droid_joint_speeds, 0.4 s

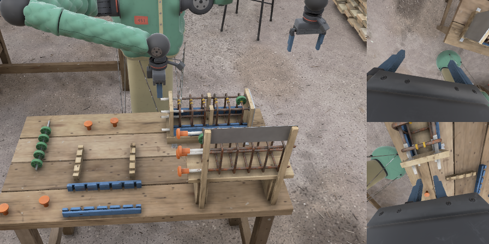R joints 115 29 -108 114 -72 77 -7, 651 6 223, 0 1 -100, 100 -6 0, 28. L joints 12 105 1 114 109 -95 23, 555 605 330, 0 0 -100, 0 -100 0, 110. Torso joints 607. Base. Camera 1837 -66 1154, -73 10 -68, 13 99 2

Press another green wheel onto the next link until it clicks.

[0.03, 0.43, -0.12, 0.22, -0.11, 0.02, -0.20, 0.71, 0.00, -0.01, -0.01, 0.00, -0.01, 0.00, 0.00, 0.00, 0.002, 0.000, 0.000, 0.000]
